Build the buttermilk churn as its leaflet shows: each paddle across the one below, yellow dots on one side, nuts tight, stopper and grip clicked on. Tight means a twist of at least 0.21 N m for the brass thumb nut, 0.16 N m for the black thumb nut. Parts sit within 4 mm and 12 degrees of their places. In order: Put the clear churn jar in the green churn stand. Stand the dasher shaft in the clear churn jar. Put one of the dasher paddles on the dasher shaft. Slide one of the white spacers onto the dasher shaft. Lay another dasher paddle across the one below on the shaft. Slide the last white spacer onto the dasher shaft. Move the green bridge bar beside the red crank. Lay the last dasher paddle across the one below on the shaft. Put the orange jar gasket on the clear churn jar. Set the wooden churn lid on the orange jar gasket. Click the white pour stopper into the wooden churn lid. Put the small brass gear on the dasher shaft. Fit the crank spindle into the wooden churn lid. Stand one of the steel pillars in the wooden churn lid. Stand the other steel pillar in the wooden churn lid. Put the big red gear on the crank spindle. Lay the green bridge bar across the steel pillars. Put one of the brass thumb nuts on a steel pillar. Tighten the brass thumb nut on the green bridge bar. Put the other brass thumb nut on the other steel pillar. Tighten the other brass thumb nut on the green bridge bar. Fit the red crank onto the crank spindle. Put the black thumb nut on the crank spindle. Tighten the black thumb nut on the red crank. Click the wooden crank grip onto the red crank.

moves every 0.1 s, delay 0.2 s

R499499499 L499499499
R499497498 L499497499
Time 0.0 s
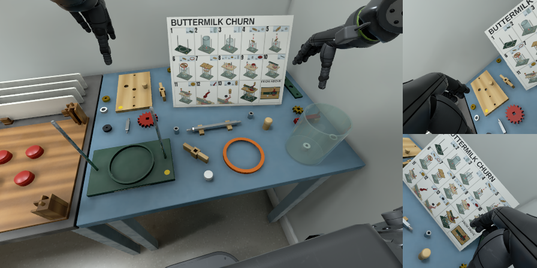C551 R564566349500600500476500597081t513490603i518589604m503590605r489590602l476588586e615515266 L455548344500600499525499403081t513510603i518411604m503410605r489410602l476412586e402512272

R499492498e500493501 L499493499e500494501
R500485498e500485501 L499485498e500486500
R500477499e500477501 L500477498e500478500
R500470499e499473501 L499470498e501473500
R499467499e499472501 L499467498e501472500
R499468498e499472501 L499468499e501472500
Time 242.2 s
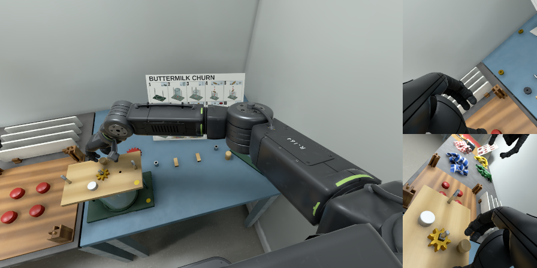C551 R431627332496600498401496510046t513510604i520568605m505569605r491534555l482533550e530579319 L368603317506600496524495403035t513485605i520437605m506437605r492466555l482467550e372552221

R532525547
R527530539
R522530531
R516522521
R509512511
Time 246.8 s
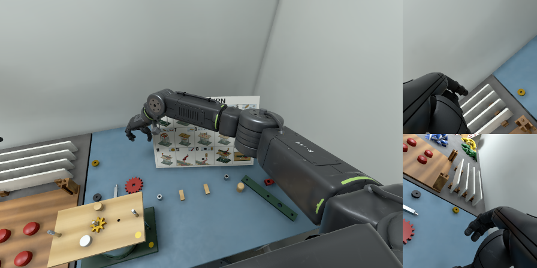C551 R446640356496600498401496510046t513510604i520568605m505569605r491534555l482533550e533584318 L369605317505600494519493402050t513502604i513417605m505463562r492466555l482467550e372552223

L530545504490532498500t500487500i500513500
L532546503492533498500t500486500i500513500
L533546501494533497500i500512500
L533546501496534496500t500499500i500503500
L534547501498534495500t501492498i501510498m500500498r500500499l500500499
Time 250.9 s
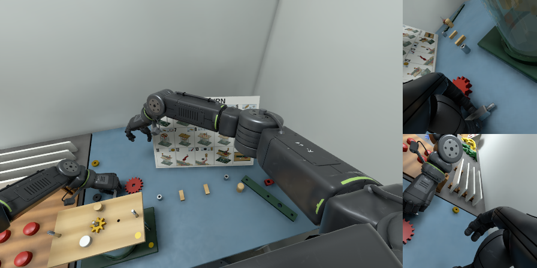C552 R446640356496600498401496510046t513510604i520568605m505569605r491534555l482533550e533584317 L417681321499600500402499481001t512472604i514453605m505463557r492466551l482467546e395592261

hold
hold
Lm500499499r500499499l500499499
hold
hold
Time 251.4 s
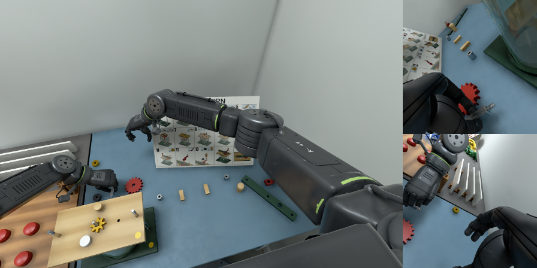C552 R446640356496600498401496510046t513510604i520568605m505569605r491534555l482533550e533584317 L417675321499600500402499481001t513472604i514453606m505463554r492466549l482466544e391588260

R502497498 L501496498e500496503
R502490499e498492500 L501490499t502490497r500499499e500490502
R502481499e498483500 L501480499e500482502
R501472499e498475500 L502472499e500475501
R501467498e499472500 L501467499e499471500
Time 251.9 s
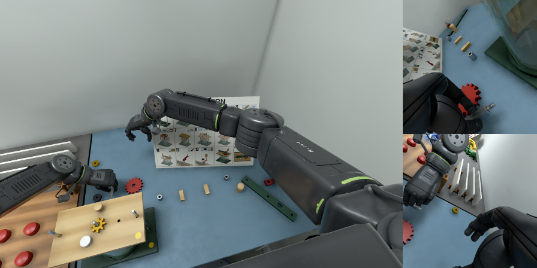C552 R446640356496600498401496510046t513510604i520568605m505569605r491534555l482533550e533584317 L417674321500600500402500481002t513472604i514453606m505462553r492465548l482465543e390587260

R501469498e498472500 L501469499e500472501
R502471498e498473500 L501471499e501474501
R502475499e497474499 L502474499e502475502
R502480499e496477497 L502480499e505479503
L501488499e505487503
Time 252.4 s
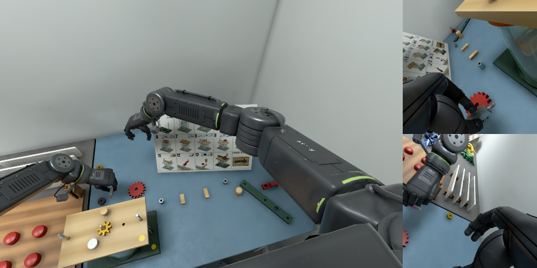C552 R446638356496600498401496510046t513510604i520568605m505569605r491534555l482533550e534583318 L417673321500600500402499481002t513472604i514453606m505462553r492465547l482465543e390586259

hold
hold
hold
L517489503
L534481505
L550476507500499500500t503490497r499499499
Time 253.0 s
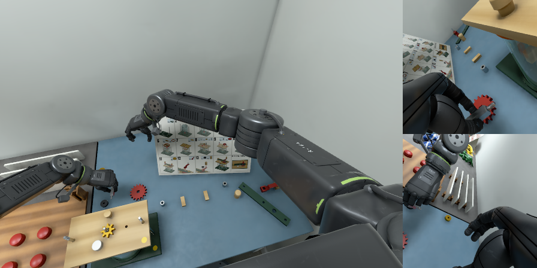C552 R446640356496600498401496510046t513510604i520568605m505569605r491534555l482533550e533584317 L417675321500600500402500481002t513472604i514453606m505462553r492465547l482465543e390587260

L557478507500498500500e503489513
L563485506500497500500e509493519
L568491504500496500500e514496523
L571496502500495500500e519499525
L572499500501495499500e523500528
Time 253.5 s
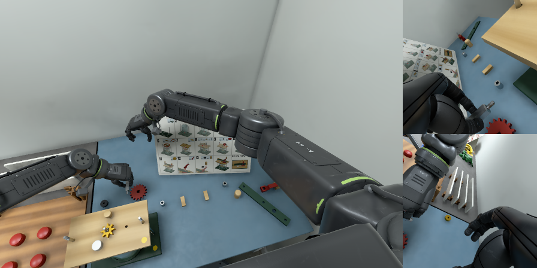C552 R446640356496600498401496510046t513510604i520568605m505569605r491534555l482533550e533584317 L438667324499600500402499479002t514472604i514453606m505462553r491464547l482465543e392583265

L572502495500495499500
L571505490500495499500
L570508484499494499500
L568511479498493498500
L566513474497492498500
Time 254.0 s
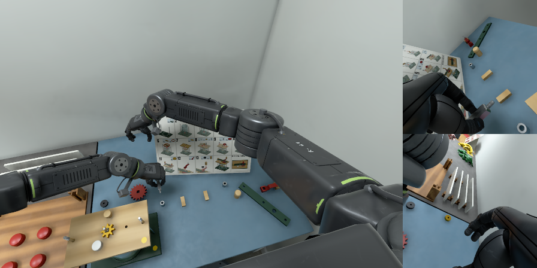C552 R446640356496600498401496510046t513510604i520568605m505569605r491534555l482533550e533584317 L467668323499600499404499472002t514472604i514453606m505462553r491464547l482465543e402583277

L565515471497492498500
L564516469497492498500
L564516469498493498500
L563516470498492498500
L562517471498492498500
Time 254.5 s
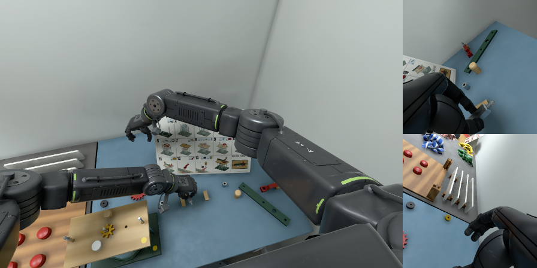C552 R446640356496600498401496510046t513510604i520568605m505569605r491534555l482533550e533584317 L495675312502600495407500462002t515472604i514453606m505462553r491464547l482465543e416594280

L557520473498492498500
L549524476498493498500
L536530482
L522535488
L510537494500499500500
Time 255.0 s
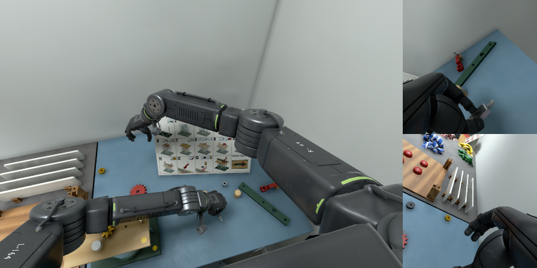C552 R446640356496600498401496510046t513510604i520568605m505569605r491534555l482533550e532584317 L517682302505600492411501454002t515472604i514453606m505462553r491464547l482465543e430607274

L503534497
L500524499t500490497
hold
hold
hold
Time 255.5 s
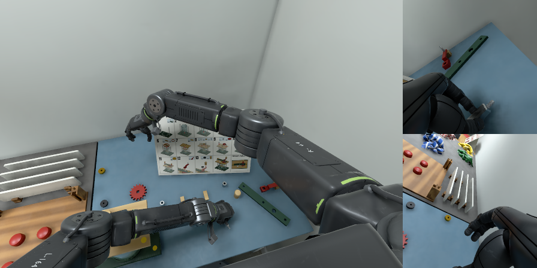C552 R446640356496600498401496510046t513510604i520568605m505569605r491534555l482533550e532584317 L523697299506599491412501452002t514472604i514453606m505462553r491464547l482465543e441614269

hold
hold
hold
L499500498
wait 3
L500502499
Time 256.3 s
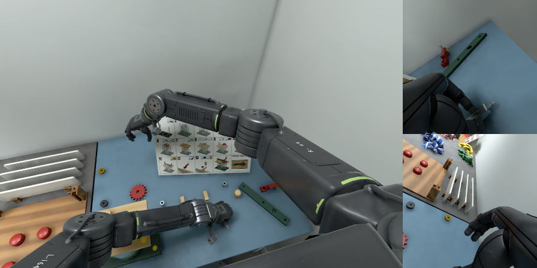C552 R446640356496600498401496510046t513510604i520568605m505569605r491534555l482533550e532584317 L522697299506599491412501452002t514472604i514453606m505462553r491464547l482465543e441614269

L500504499
L500507499
L500507499t501492498i501508498
L500505499t500497499i500503499
Lt500501500i500499500
Lt500502500
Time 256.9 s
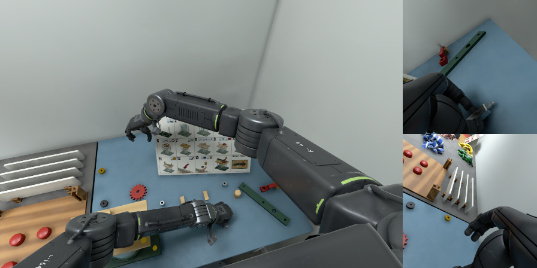C552 R446640356496600498401496510046t513510604i520568605m505569605r491534555l482533550e532584317 L522700299506599491412501452002t514472604i514453606m505462553r491464547l482465543e443614269

Lt500502500i500498500
Lt500502500i500498500
Lt500505500i499493499m500500501r500501501l500500501
Lt500505500i499491499m500499503l500500502
Lt500503500i499493499m500501505r500502505l500502504
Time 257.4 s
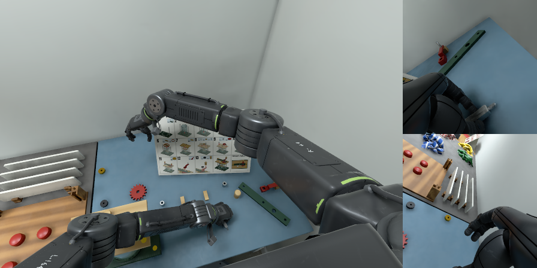C552 R446640356496600498401496510046t513510604i520568605m505569605r491534555l482533550e532584317 L522700299506599491412501452007t513476604i514449606m505462553r491464547l482465543e443614269

Lt499501500i499497500m500503505r500501503l501503504
Lm500501506r500501503l501502504
Lr500500504l501500503
hold
L500492498r500500503l500500501
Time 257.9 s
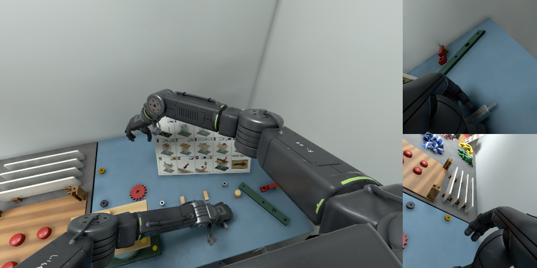C552 R446640356496600498401496510046t513510604i520568605m505569605r491534555l482533550e532584317 L522700299506599491412501452013t513479604i513443605m505464561r491466552l482467548e443614269

L500478498m500500501l500500501e487494506
L500468499r500500501
L500464499
L500472499
L500483499
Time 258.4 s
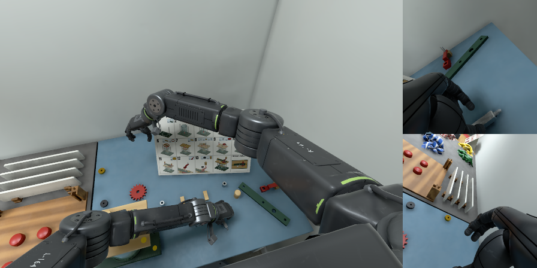C552 R446640356496600498401496510046t513510604i520568605m505569605r491534555l482533550e532584317 L522692299506599491413501452013t513479604i513443605m505463562r491466555l482467550e438612270

hold
hold
hold
B499499500
B495493500
B487481500
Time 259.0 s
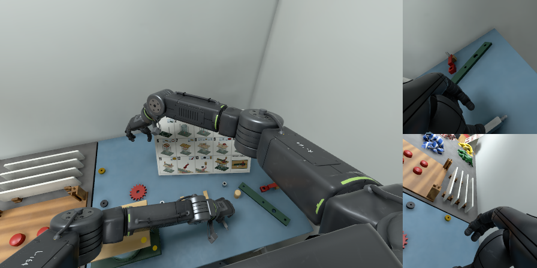C552 R446640356496600498401496510046t513510604i520568605m505569605r491534555l482533550e532584317 L522688299506599491412501452013t513479604i513443605m505463562r491466555l482467550e436611271

B477468500
L506499497 B470459500
B467455500
B468455501
B473462501
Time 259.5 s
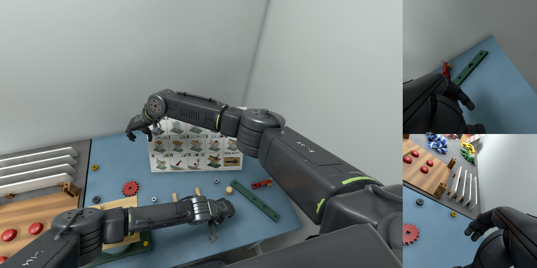C552 R447640355496600498401496510046t513510604i520568605m505569605r491534555l482533550e537584316 L523688298506599491412501452013t513479604i513443605m505463562r491466555l482467550e440612269

B481473500
B490487500
hold
hold
hold
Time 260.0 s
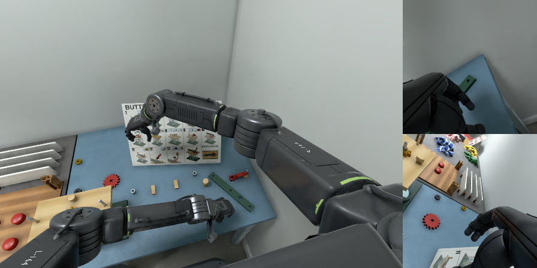C551 R444640356495600498401495510046t513510604i520568605m505569605r491534555l482533550e529584318 L521688299505599491412500452013t513479604i513443605m505463562r491466555l482467550e433611272

hold
hold
L491501501509500505500
R500499498 L477502504517500510500
L467503507524500513500
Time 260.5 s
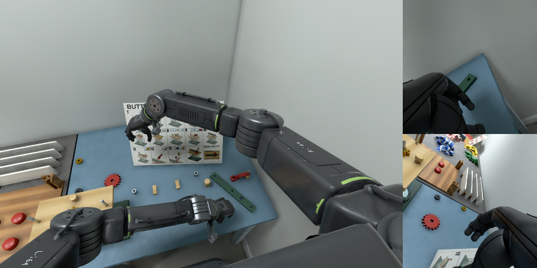C552 R446640356496600498401496510046t513510604i520568605m505569605r491534555l482533550e532584317 L522688299505599491412501452013t513479604i513443605m505463562r491466555l482467550e435612270

L464502508526499514500
L464502508527499515500
L465503508528499516500
L466504508528500516500e489510475
L466504508527500515500e491508477
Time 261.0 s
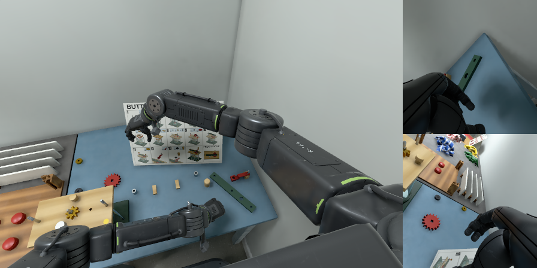C552 R446640356496600498401496510046t513510604i520568605m505569605r491534555l482533550e533584317 L511689302489597520412500452013t513479604i513443605m505463562r491466555l482467550e430616261

L468504507525500514500e493507480
L471504506522500513500e495506482
L481503503515500509500e498504489
hold
hold
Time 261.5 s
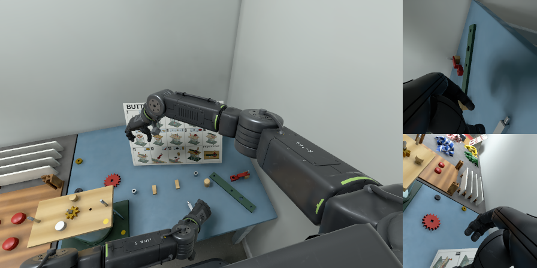C551 R446640356496600498401496510046t513510604i520568605m505569605r491534555l482533550e532584317 L495690307469578555412500452013t513479604i513443605m505463562r491466555l482467550e425620251

hold
L501500499501500500500
hold
hold
hold
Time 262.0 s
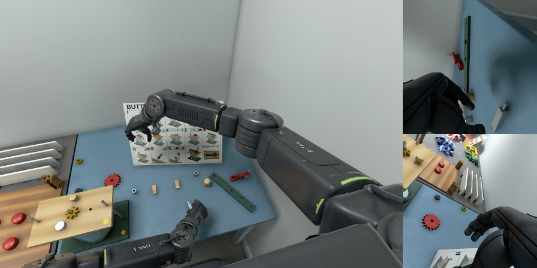C551 R446640356496600498401496510046t513510604i520568605m505569605r491534555l482533550e532584317 L493690308468574559412500452013t513479604i513443605m505463562r491466555l482467550e425620250

L499507499
L498515498
L498520498
L499519498
L500518498
